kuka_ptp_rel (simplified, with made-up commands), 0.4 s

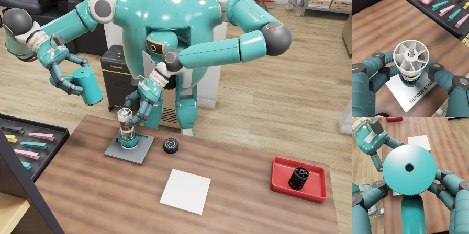R joints 33 66 15 119 106 -85 69, 417 -244 279, 31 70 -65, 91 -40 0, 49, tips 0 -34 145, 12 34 146, -12 31 146. L joints 102 39 -89 118 -137 45 -26, 427 -130 148, 39 -63 -67, -87 -49 -4, 32, tips 0 25 145, 12 -26 146, -12 -21 146. Torso joints 467. Base. Camera 1079 7 763, -73 2 -69, 2 100 1

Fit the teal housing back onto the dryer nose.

R: GRIP(34.4)
L: PTP_REL {A1 -1.18, A2 -0.43, A3 -0.23, A4 -0.32, A5 -1.39, A6 0.01, A7 0.16}
L: GRIP(17.2)
